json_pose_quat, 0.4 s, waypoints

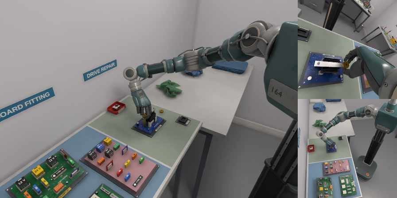R 374 -450 102, 0 0 -100, -33 95 0, 22, tips 15 29 124, 24 65 126, 6 66 126, -10 40 66, -21 39 60. Base. Camera 542 304 681, -21 -82 -53, -97 24 1
{"arm": {"position": [0.374, -0.450, 0.102], "rotation": [0.001, 0.165, -0.986, 0.002], "gripper": 0.022, "thumb": [0.015, 0.029, 0.124], "index": [0.024, 0.065, 0.126], "middle": [0.006, 0.066, 0.126], "ring": [-0.010, 0.040, 0.066], "little": [-0.021, 0.039, 0.060]}, "base": [0.000, 0.000, 0.000]}

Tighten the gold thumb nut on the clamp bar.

{"arm": {"position": [0.375, -0.450, 0.101], "gripper": 0.004, "thumb": [0.017, 0.050, 0.117], "index": [0.022, 0.052, 0.122], "middle": [0.006, 0.055, 0.121], "ring": [-0.010, 0.040, 0.063], "little": [-0.020, 0.039, 0.057]}, "base": [0.000, 0.000, 0.001]}
